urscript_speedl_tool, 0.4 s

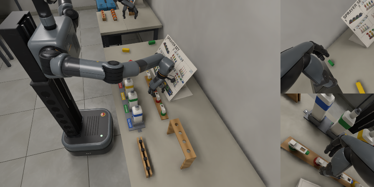R 120 860 734, 29 95 8, -93 30 -23, 42, tips 17 18 124, 26 76 125, 6 76 125, -13 41 66. L -82 639 1341, 0 100 0, -100 0 -8, 68, tips 17 -4 124, 27 -89 125, 6 -89 125, -13 -41 66. Base. Camera 1720, 0 76 65, 100 0 0

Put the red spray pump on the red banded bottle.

speedl(in_tool([-0.002, 0.003, 0.018, 0.01, 0.00, -0.03]), a=5) # right
rq_move(144) # right
set_thumb([0.000, 0.000, 0.000]) # right
set_index([0.000, 0.000, 0.000]) # right
set_middle([0.000, 0.000, 0.000]) # right
set_ring([0.000, 0.000, 0.000]) # right
speedl(in_tool([0.000, 0.000, 0.000, 0.00, 0.00, 0.00]), a=5) # left
rq_move(73) # left
set_thumb([0.000, 0.000, 0.000]) # left
set_index([0.000, 0.000, 0.000]) # left
set_middle([0.000, 0.000, 0.000]) # left
set_ring([0.000, 0.000, 0.000]) # left
set_base([0.000, 0.000, 0.000])
